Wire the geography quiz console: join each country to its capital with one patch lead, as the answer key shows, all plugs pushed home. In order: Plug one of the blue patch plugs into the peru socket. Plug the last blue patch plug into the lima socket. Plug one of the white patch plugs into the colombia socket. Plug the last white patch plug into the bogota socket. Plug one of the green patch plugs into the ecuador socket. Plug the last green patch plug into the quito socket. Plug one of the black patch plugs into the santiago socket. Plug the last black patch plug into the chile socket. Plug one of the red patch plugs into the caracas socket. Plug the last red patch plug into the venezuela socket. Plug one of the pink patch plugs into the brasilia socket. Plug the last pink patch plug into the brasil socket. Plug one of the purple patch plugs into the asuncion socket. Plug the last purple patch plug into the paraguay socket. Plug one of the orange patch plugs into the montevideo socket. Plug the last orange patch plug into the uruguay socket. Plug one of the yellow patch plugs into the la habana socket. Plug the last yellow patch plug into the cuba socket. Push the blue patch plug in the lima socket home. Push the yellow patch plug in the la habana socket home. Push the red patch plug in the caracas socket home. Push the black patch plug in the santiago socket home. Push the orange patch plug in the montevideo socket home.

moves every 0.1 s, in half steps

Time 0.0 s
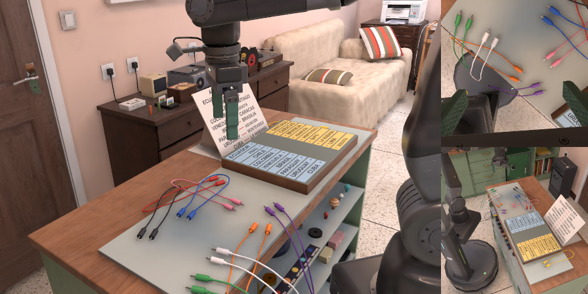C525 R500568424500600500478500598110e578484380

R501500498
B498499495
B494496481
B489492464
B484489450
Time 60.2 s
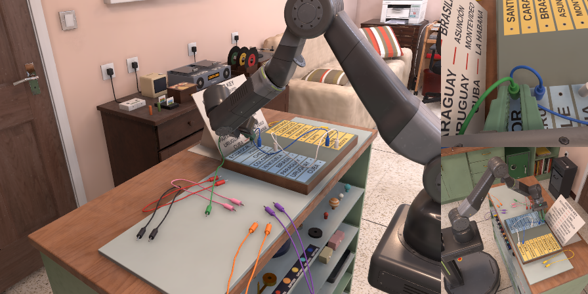C525 R521619529543571556580500440012e549517454

hold
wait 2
R503496499500502500500
R503500499
R503508499
R503512499
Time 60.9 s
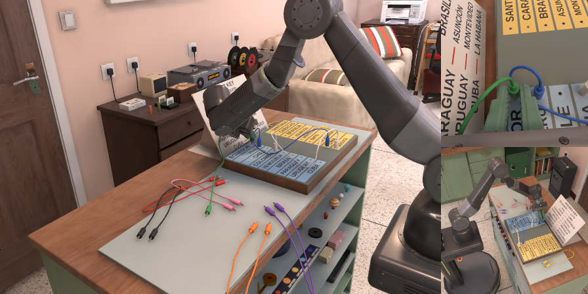C525 R521620529543571556579500439012e548518454

R502514501
R503516499
R503518499
R503516499
R503516499
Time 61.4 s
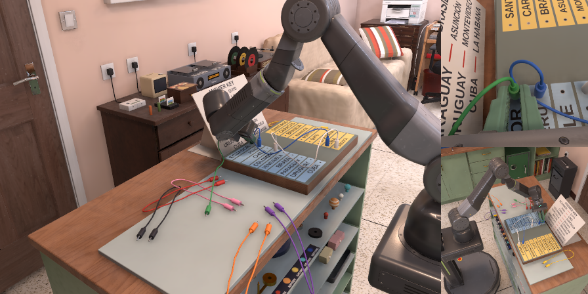C525 R521623529544570557579500439012e547519455

R504514500
R503508499
R503504499
R501500498
hold
hold
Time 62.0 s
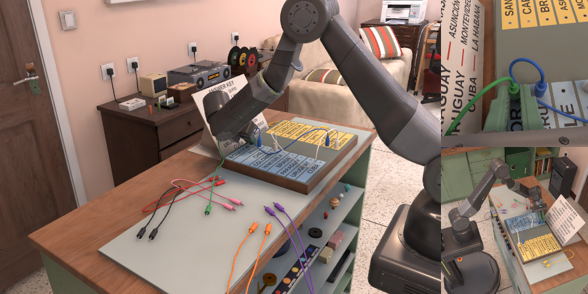C525 R521623530544570556579500439012e547519455

R501500498499500502510
R501500498499500502507
hold
hold
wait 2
R499494494
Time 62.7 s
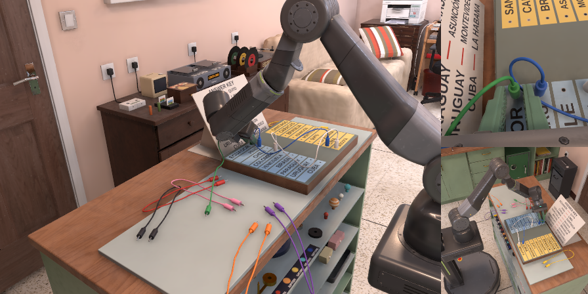C525 R521624529543571556579500439019e547519455

R494486487
R487468480499500502500
R483444475497500508500
R484416473493500515503
R489390479489502526500
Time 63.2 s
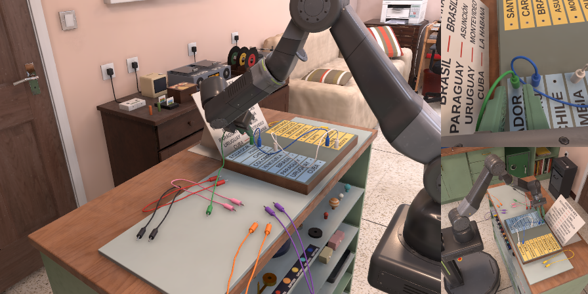C525 R517611524539575554579503439019e552512449

R486392465477498533500
R474414432460490534500
R461450400449482529500
R455484383442476525500
R454506374439474523500
